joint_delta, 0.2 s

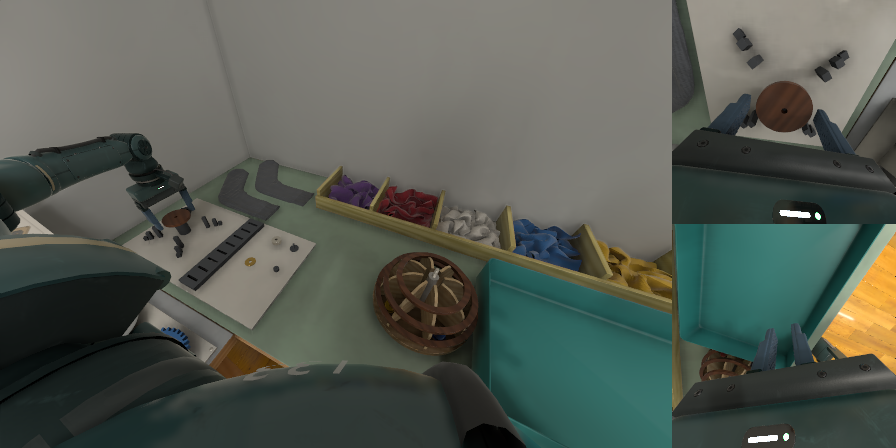R joints 132 79 -121 123 -78 95 -84, 349 -343 1032, 0 0 -100, -81 -59 -1, 21. L joints 74 87 -86 62 95 -79 -119, 346 679 894, 0 0 -100, -100 6 0, 89. Torso joints 392. Base. Head 26 43. Camera 104 36 1325, 66 32 -68, 44 -90 0

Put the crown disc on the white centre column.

L500496501494500496501483 B500500500 E500499
